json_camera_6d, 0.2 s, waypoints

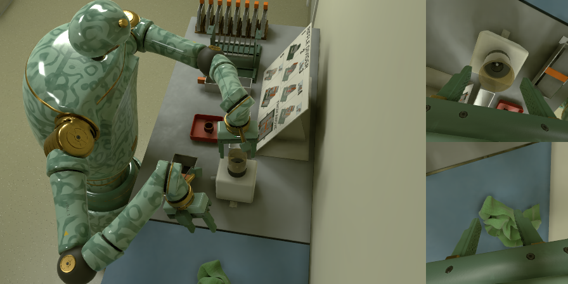R -29 229 1169, 38 69 62, 89 -10 -43, 54. L 72 33 1291, 4 63 77, -100 2 4, 80. Base. Camera 1238, -2 -61 -79
{"right": {"position": [-0.029, 0.229, 1.169], "rotation": [0.235, -0.717, 0.656, 0.895, -0.104, -0.434], "gripper": 0.054}, "left": {"position": [0.072, 0.033, 1.291], "rotation": [-0.006, 0.774, -0.633, -0.999, 0.023, 0.038], "gripper": 0.080}, "base": [0.000, 0.000, 0.000]}

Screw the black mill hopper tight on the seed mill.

{"right": {"position": [-0.029, 0.229, 1.170], "rotation": [0.235, -0.717, 0.656, 0.895, -0.104, -0.434], "gripper": 0.054}, "left": {"position": [0.065, -0.004, 1.275], "rotation": [-0.018, 0.699, -0.715, -0.986, 0.106, 0.128], "gripper": 0.080}, "base": [0.000, 0.000, 0.000]}
